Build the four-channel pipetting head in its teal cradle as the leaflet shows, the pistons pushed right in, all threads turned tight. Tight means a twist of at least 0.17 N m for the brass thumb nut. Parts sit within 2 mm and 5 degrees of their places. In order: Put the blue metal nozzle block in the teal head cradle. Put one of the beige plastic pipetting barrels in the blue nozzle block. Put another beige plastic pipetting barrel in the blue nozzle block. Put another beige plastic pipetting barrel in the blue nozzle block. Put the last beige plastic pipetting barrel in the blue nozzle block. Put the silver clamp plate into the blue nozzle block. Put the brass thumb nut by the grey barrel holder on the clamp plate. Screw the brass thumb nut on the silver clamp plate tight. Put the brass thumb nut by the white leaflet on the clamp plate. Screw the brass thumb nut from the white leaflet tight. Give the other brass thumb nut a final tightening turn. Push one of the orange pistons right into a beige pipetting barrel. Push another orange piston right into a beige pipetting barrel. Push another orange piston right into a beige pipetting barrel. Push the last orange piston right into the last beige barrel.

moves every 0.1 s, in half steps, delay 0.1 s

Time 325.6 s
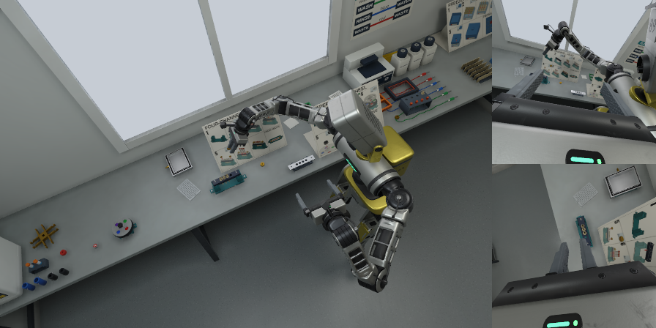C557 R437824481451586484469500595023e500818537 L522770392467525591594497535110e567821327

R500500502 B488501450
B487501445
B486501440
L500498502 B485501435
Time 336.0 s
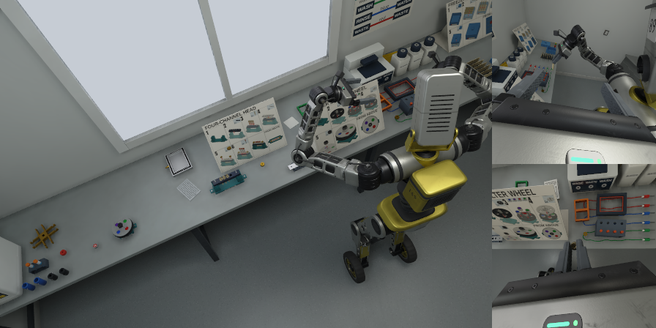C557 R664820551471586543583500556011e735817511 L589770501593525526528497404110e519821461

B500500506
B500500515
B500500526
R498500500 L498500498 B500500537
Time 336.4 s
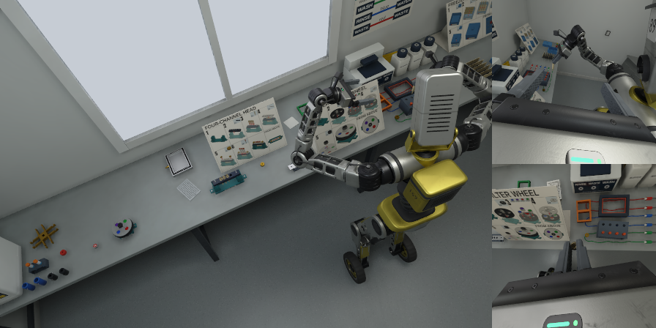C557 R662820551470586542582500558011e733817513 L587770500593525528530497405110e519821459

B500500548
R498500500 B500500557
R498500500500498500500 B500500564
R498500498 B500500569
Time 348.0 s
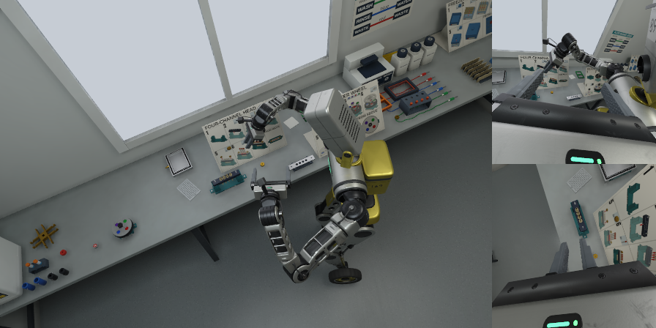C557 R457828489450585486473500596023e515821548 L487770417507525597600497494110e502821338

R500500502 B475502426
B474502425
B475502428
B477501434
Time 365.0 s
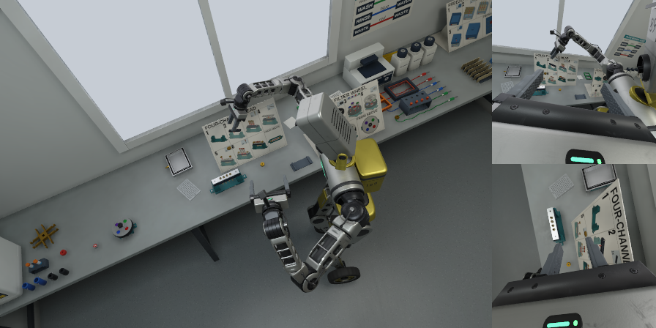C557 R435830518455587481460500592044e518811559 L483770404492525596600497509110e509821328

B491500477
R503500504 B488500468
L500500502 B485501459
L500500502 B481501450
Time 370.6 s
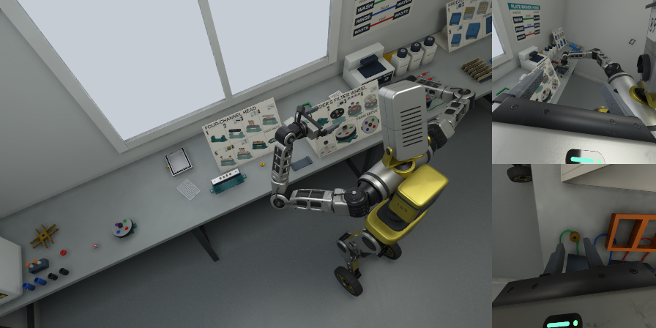C557 R663895570499600498433500574036e702816514 L545770471579525556558497419110e493821410

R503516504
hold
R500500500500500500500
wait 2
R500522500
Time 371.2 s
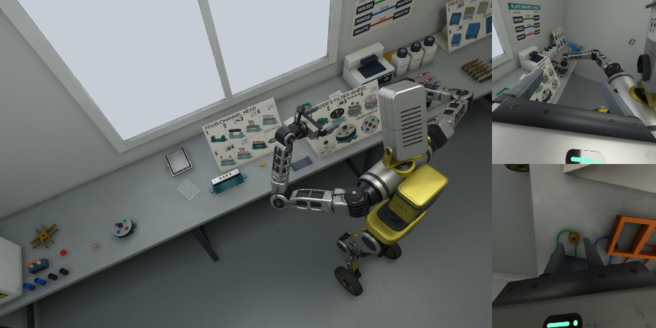C557 R664899571500600500429500570036e701818515 L545770471579525556558497419110e493821410

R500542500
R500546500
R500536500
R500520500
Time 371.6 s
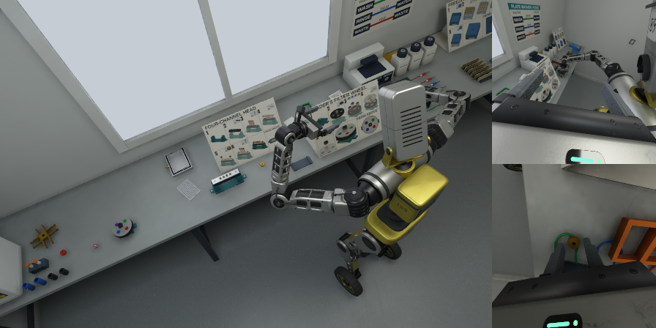C557 R664905571500600500429500570036e700821516 L545770471579525556558497419110e493821410

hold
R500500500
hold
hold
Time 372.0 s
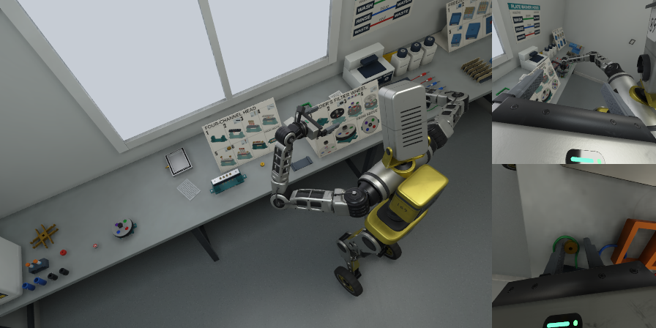C557 R664908571500600500429500570036e699822516 L545770471579525556558497419110e493821410

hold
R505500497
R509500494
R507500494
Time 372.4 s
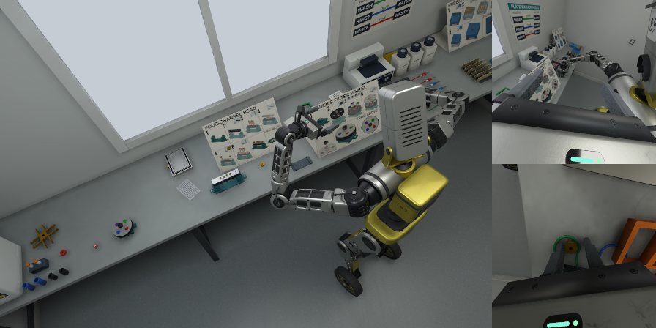C557 R665908570500600500429500570036e699822516 L545770471579525556558497419110e493821410

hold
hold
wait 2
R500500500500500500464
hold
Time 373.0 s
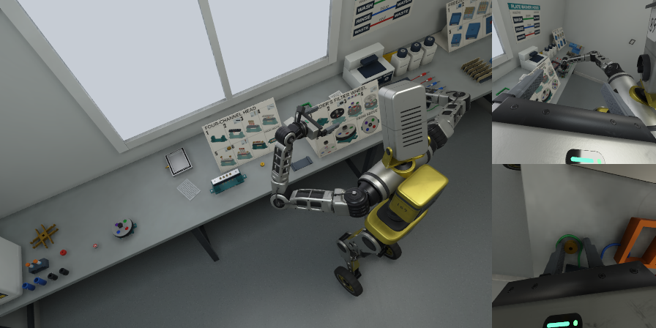C557 R665908570500600500429500570036e700821515 L545770471579525556558497419110e493821410

hold
hold
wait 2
R497466496500494500500
R490432492500486500500
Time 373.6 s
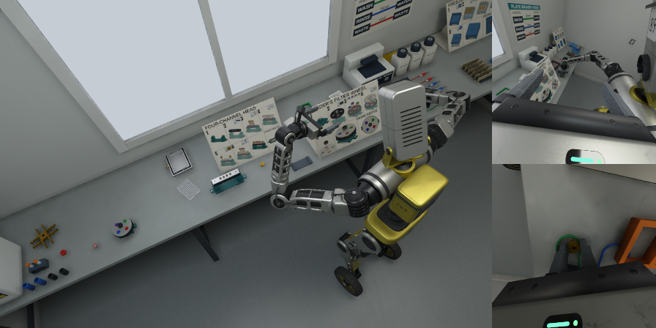C557 R665907569500600500428500570023e700821515 L545770471579525556558497419110e493821410

R476414482500476502500
R461416469500470500500
R447420462500466500500
R438428458498466500500
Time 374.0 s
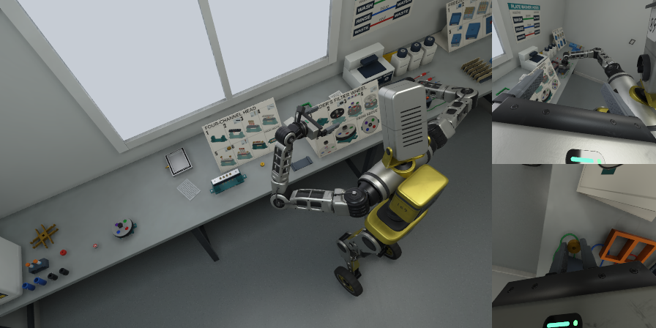C557 R659889565500600501417500555023e704813513 L545770471579525556558497419110e493821410

R433434455498466500500
R429440451500466500500
R428444449500466500500
R426446448498466500500
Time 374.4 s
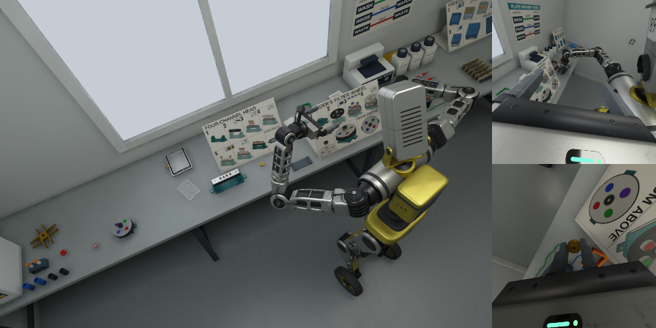C557 R644875555500600501405500532023e704812513 L545770471579525556558497419110e493821410

R427450446498466500500
R429452441500466500500e463516528
R430452439500466500500
R433452434498466500500
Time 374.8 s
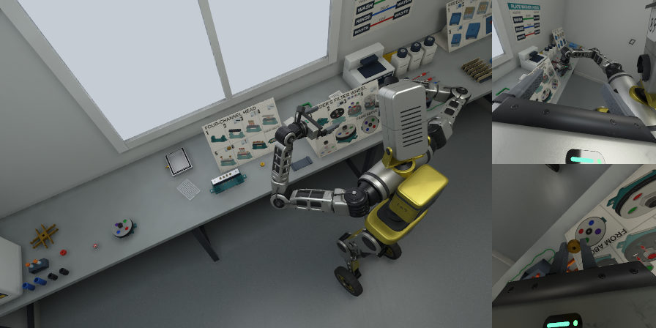C557 R629864543500600501400500507023e698816518 L545770471579525556558497419110e493821411

R438454429498466500500
R444454426500466500500
R451456422500466500500e445498530
R461460422498468500500e452474526
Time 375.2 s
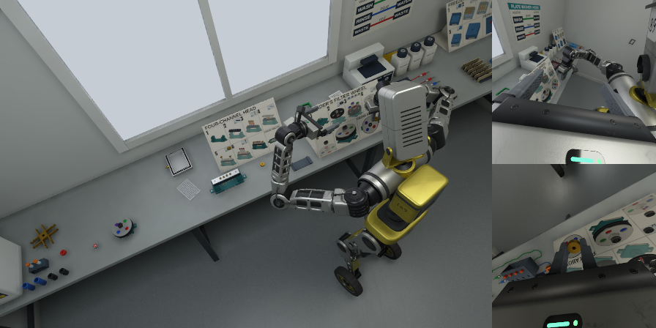C557 R616854527500600501402500481023e686820525 L545770471579525556558497419110e493821411

R476472433498474500500e467468519
R488484451498482500500e484476511
R495494475
R498498492
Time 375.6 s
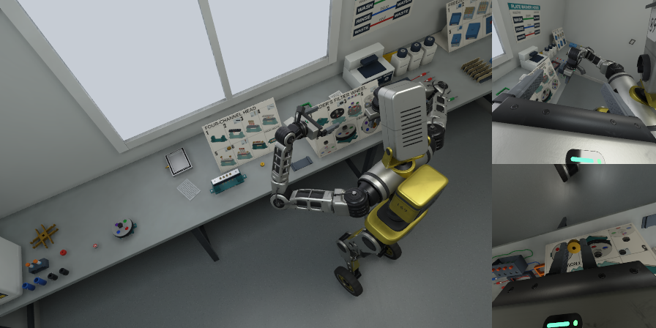C557 R611849515500600500407500464023e679815530 L545770471579525556558497419110e493821410

hold
hold
B501500502
B504500508
B509500518
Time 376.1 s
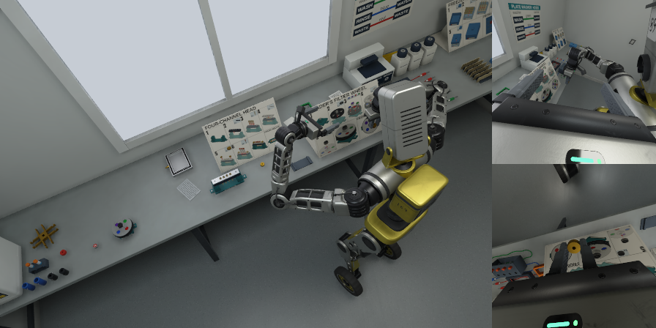C557 R610849514500600500407500464023e678814530 L545770471579525556558497419110e493821410

B513500528
R498500500500498500500 B517501537
L498500498 B521501544
R498500498 B526501552
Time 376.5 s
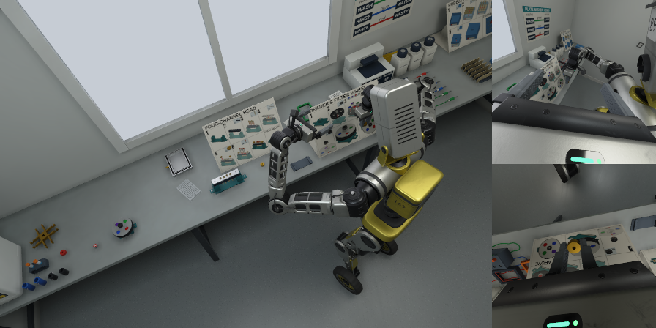C557 R598849518500600500411500455023e666814538 L536770469573525563566497425110e490821405

B529501560
B532502566
B534502571
B536503575
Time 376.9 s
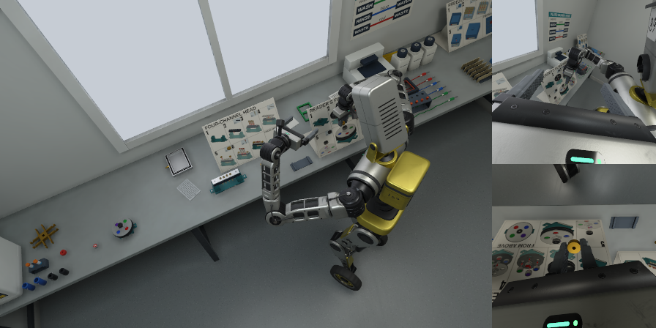C557 R570849522500600500420500440023e636814554 L519770463561525575578497438110e486821392

R498500500 B537503579
B538503581
L500500498 B539503582
B539503581
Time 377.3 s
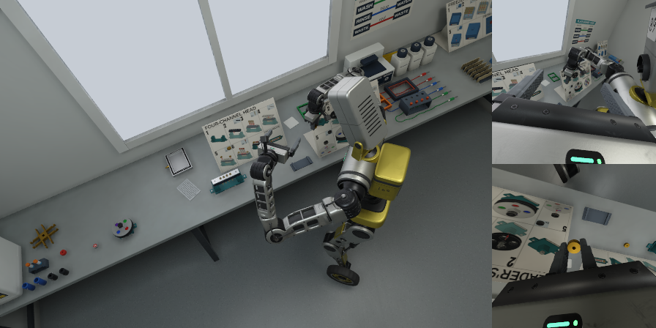C557 R535849520500600499437500422023e592815567 L499770450541525588591497458110e484821374

B538503580
B537503578
B536502575
B534502571
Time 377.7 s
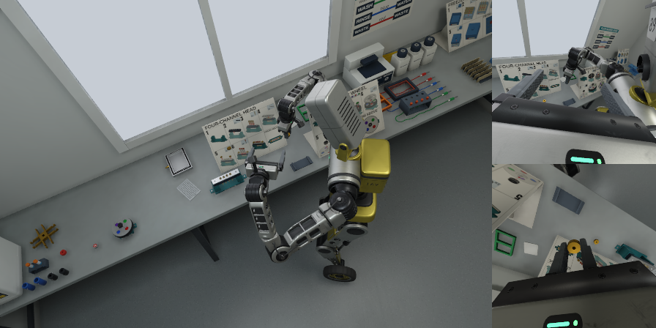C557 R501849510500600500457500410023e544815568 L483770433519525595598497481110e486821355

B531502565
B528502559
B524501552
B521501544
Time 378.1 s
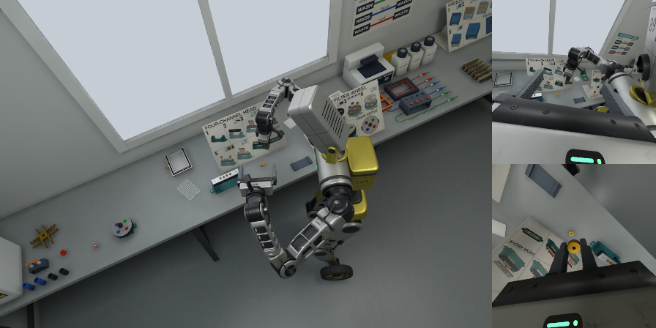C557 R478849497500600500473500404023e506815561 L474770419503525597600497498110e492821341

R502500502 B517501535
L500500502 B513500526
B508500517
R503498504 B503500508
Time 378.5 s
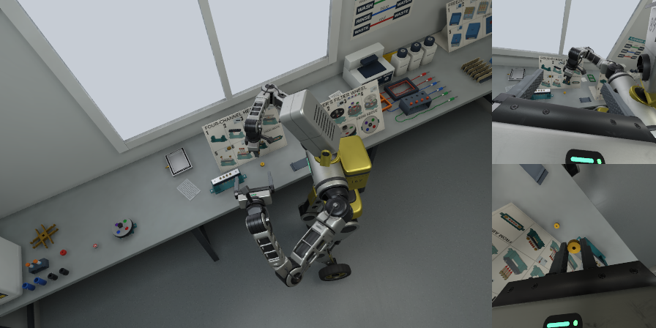C557 R465849487500600500485500401023e486815554 L469770408491525596599497510110e496821333

hold
hold
hold
hold
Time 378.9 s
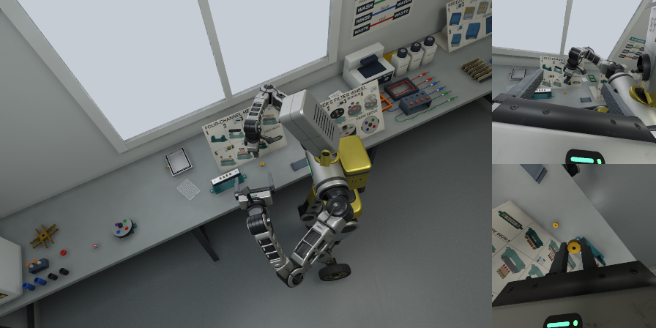C557 R464849487500600500485500401023e484814553 L469770408491525596599497510110e497821333

L500500500
R500500500
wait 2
R484514501500488500500
R465528501500476500500
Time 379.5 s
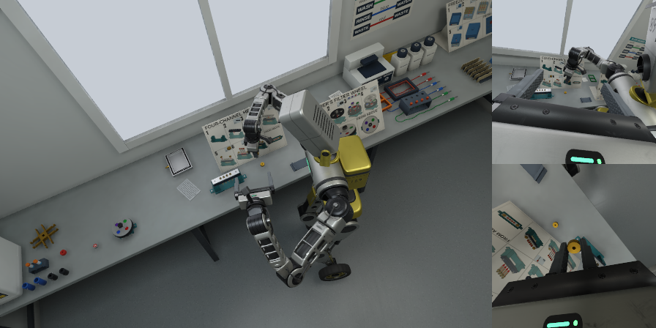C557 R464849486500600500486500401023e484814553 L469770408491525596599497511110e496821333

R455538501500470500500
R451542500500466502500
R449542500500464502500
R447542501500464500500
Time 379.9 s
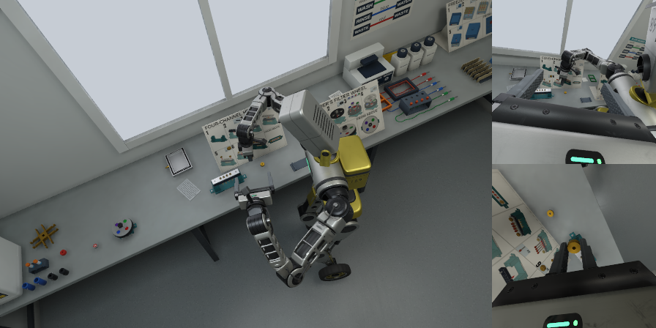C557 R456856487500600500506500400023e483818552 L469770408490525596599497511110e496821333

R447542501500466500500
R449542500500466502500
R449542500500464502500
R449542500500464502500
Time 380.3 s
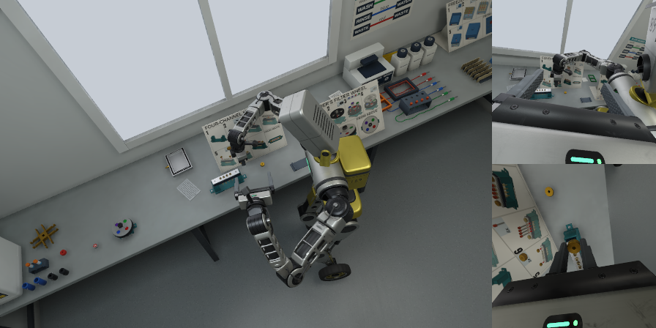C557 R443867487500600500535500406023e480821548 L469770408490525596599497511110e496821333

R453542501500466502500
R457542501500468502500
R467536501500474500500
R480526500500482500500
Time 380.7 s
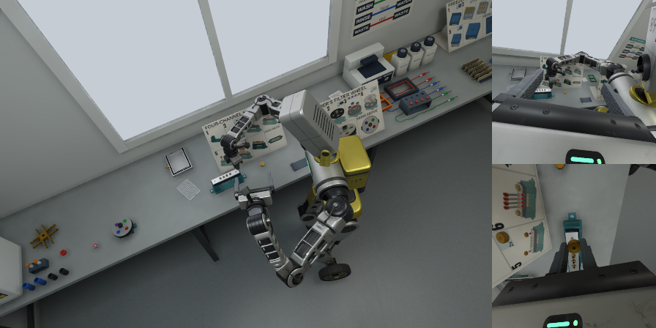C557 R433876487500600500557500418023e477824544 L469770408490525596599497511110e496821333

R492512500
R498504500500496500500
R500500500
hold
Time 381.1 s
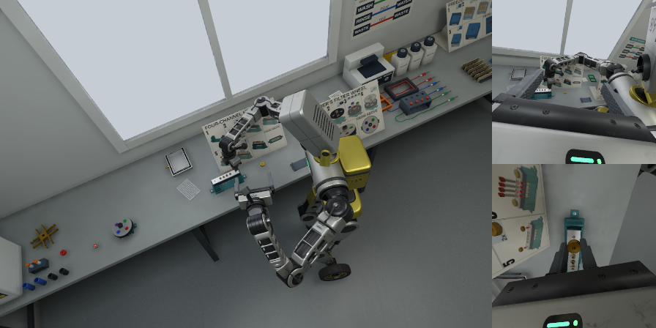C557 R431879487500600500562500422023e477825543 L469770408490525596599497511110e496821333

hold
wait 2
R500518502
R500534502
R500532502
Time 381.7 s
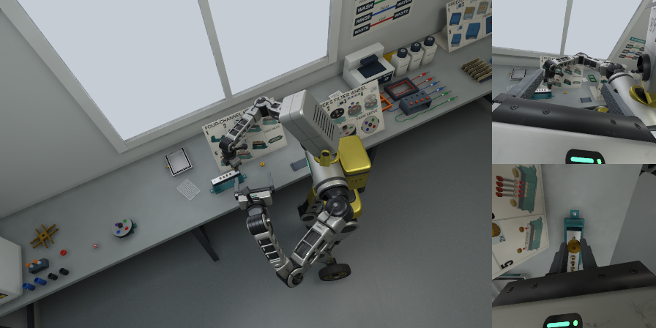C557 R431881487500600500562500422023e477826543 L469770408490525596599497511110e496821333

R500518500
R500514500
R500514500
hold
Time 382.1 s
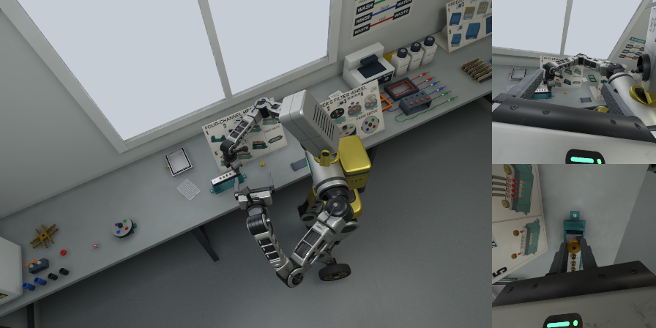C557 R431885487500600500562500422023e477828543 L469770408491525596599497511110e496821333

R500504500
hold
hold
R500502500498546500500
R500502500498592500500
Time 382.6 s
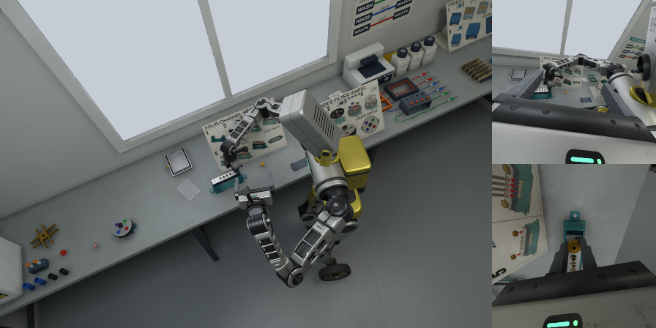C557 R431886487500600500560500420023e477828543 L469770408490525596599497511110e496821333

R500502500500610500500
R500502500500612500500
R500502500500612500500
R500502500500612500500
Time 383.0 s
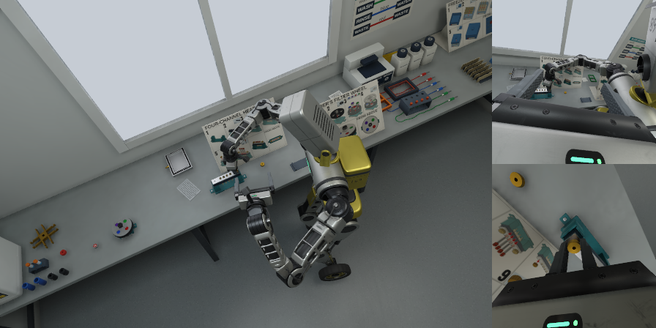C557 R431886487500600500483500401023e478830542 L469770408490525596599497511110e496821333

R500502502500610502500
R500502502500610502500
R500502502500612500500
R500502502500612500500
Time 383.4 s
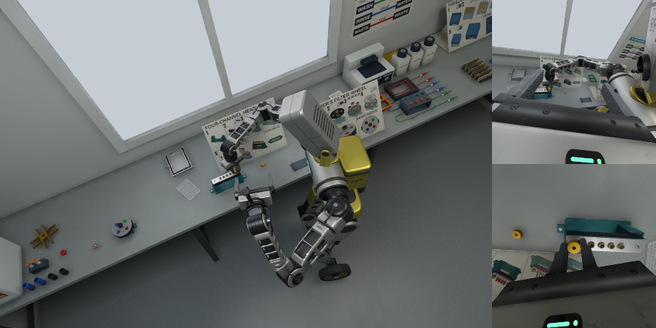C557 R431886487500600501417500445023e478832542 L469770408490525596599497511110e496821333

R500502502500610500500
R500502502500610500500
R500502502500612500500
R500502502502612500500
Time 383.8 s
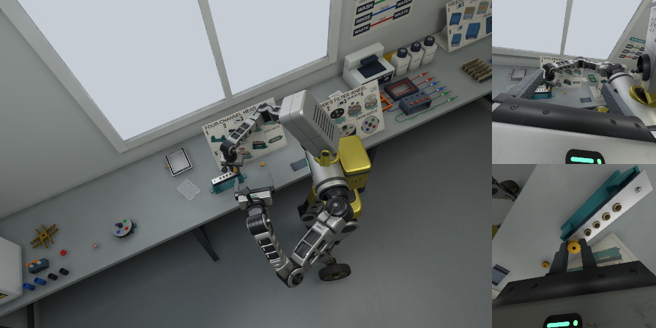C557 R431886487501600500403500524023e479835541 L469770408490525596599497511110e496821333

R500502502502610500500
R502502502500610500500
R502502502500612500500
R502502502502612500500
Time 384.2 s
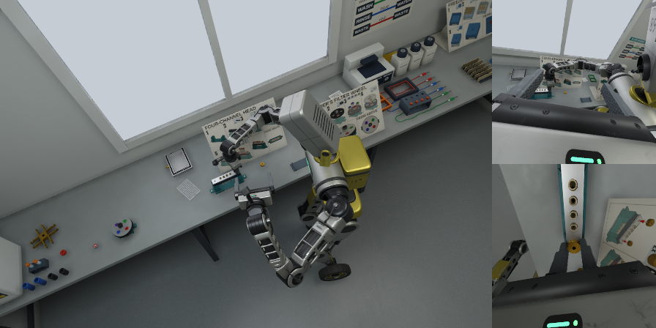C557 R431886487500600500451500587023e480838540 L469770408491525596599497511110e496821333

R502502500502610500500
R502502500500610500500
R502502500500610500500
R502502500500610498500
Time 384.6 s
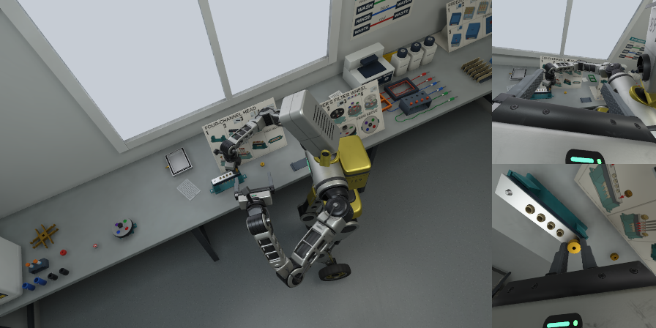C557 R431886487500600500531500595023e481841539 L469770408491525596599497511110e496821333

R502502500500612500500
R502502500500612500500
R502502500500610498500e501508496
R502502498500610498500
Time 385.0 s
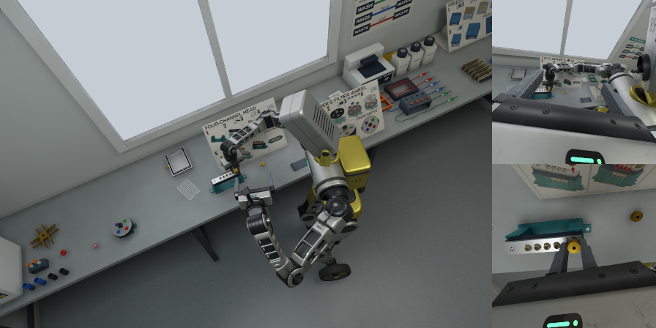C557 R431886487500600499586500551023e482845537 L469770408491525596599497511110e496821333

R502502498500610500500
R500502498500604500500
R500502498500566498500
R500502498500524498510
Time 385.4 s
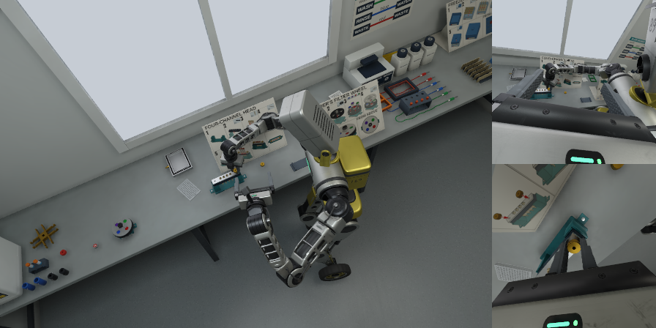C557 R431886487500600500595500468023e483847536 L469770408491525596599497511110e496821333

R500502498500504500508
hold
R500498500500498500500
hold
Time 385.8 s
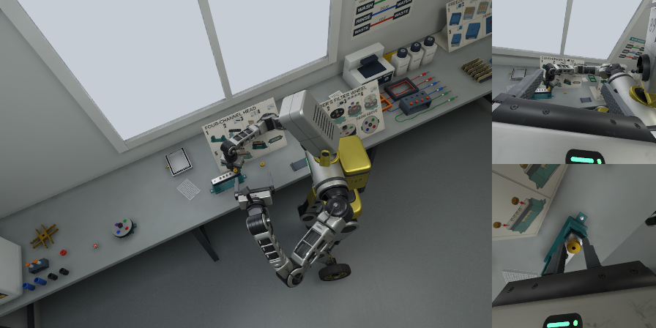C557 R431886487500600500593500464031e483848535 L469770408491525596599497511110e496821333

hold
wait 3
R500500500500456500500
R500498500500412500500
R500496500500394500500
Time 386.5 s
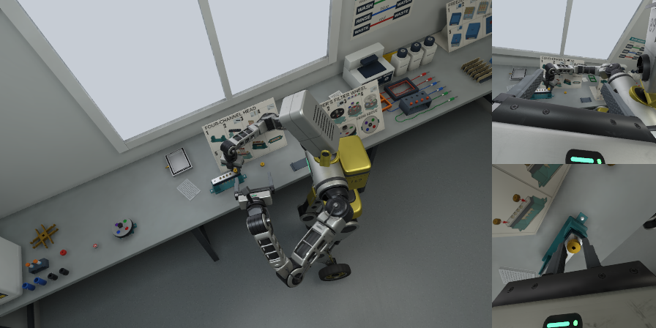C557 R431886487500600500597500476031e483847535 L469770408491525596599497511110e496821333

R500496500500392500500
R500498500498390500500
R500500500498392500500
R500500500500392500500
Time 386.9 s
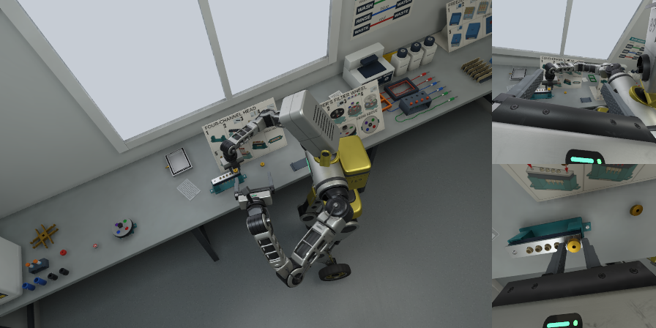C557 R431886487500600500585500553031e481842538 L469770408491525596599497511110e496821333

R500500500500392500500
R500498500500392500500
R500500500500392500500
R500500500500392500500
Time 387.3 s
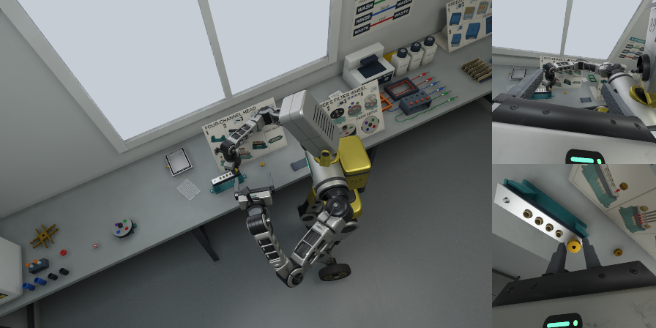C557 R431885487501600500521500598031e480839540 L469770408490525596599497511110e496821333

R500500500500392500500
R500500500500392500500
R500500500498392500500
R500498500498392500500
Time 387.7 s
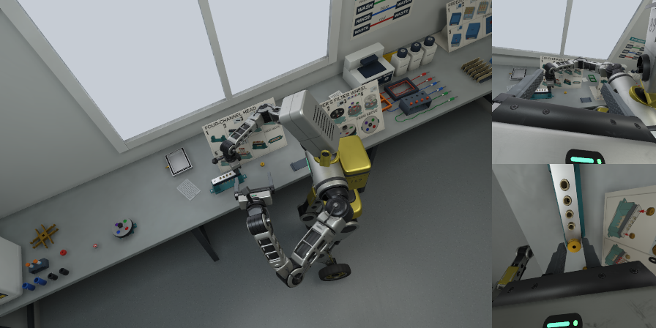C557 R431885487501600500453500588031e479836541 L469770408490525596599497511110e496821333

R500500500500390500500
R500500500500390500500
R500500500500392500500
R500498502500392500500
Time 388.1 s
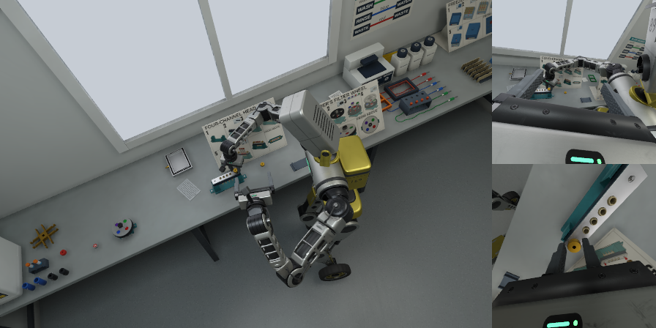C557 R431885487500600500402500517031e478833542 L469770408490525596599497511110e496821333

R500500500500392500500
R500500500500392500500
R500500500500392500500
R500500500500392500500
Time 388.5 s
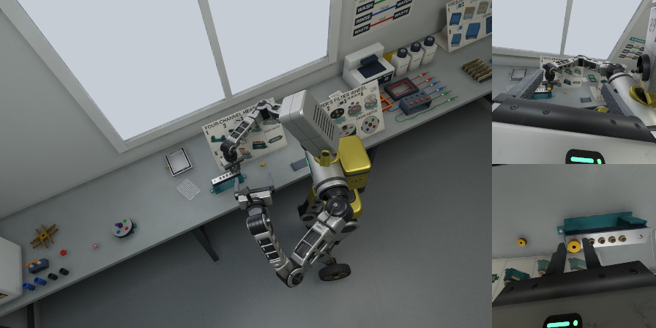C557 R431885487500600500419500441031e478830542 L469770408490525596599497511110e496821333

R500500500500392500500
R500500500500392500500
R500502500500392500500
R500504500500392500500
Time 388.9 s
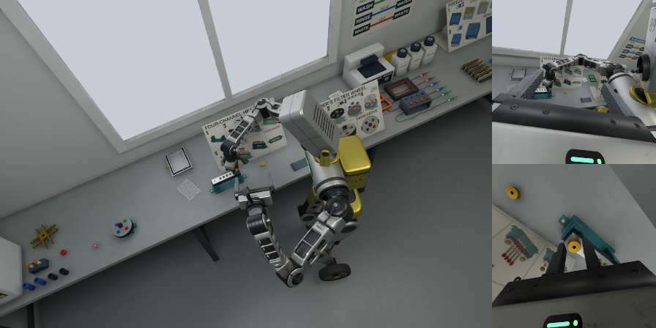C557 R431885487500600500476500403031e477828543 L469770408491525596599497511110e496821333

R500504500500398500500
R498502500500436500500
R498500500500476500500
hold
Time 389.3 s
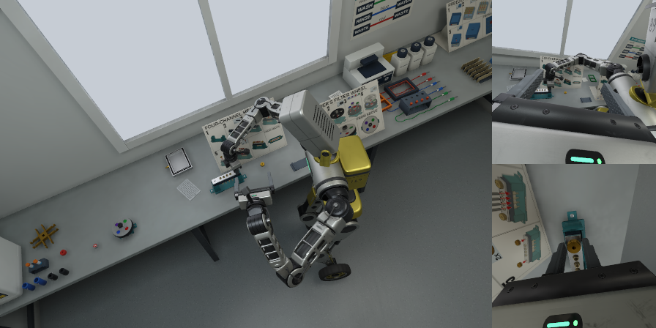C557 R431886487499600500550500414031e477827543 L469770408491525596599497511110e496821333

hold
R502500500500502500469
hold
hold
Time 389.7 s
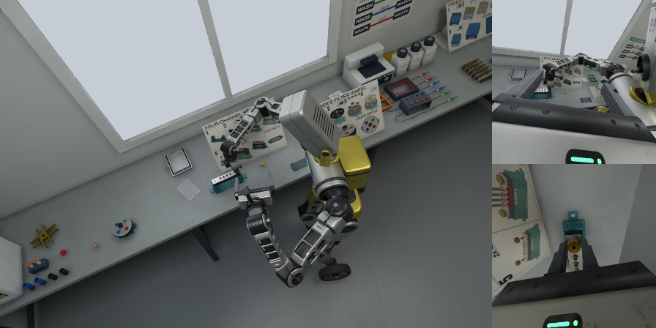C557 R431886487499600500552500415024e477827543 L469770408491525596599497511110e496821333

hold
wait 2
R500500500500544498500
R500500500500588498500
R500500500500606500500
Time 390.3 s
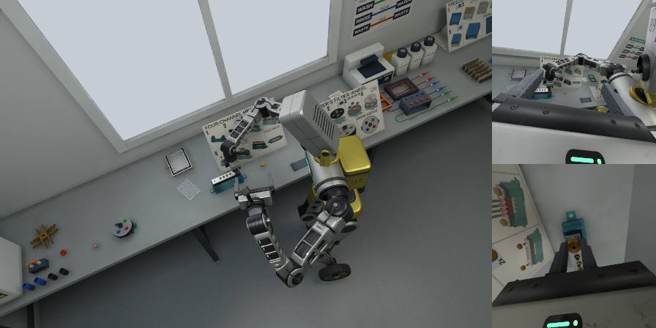C557 R431886487500600500532500405024e477827543 L469770408491525596599497511110e496821333

R500500500500608500500
R500500500500608500500
R500500500500608500500
R500500500500608500500
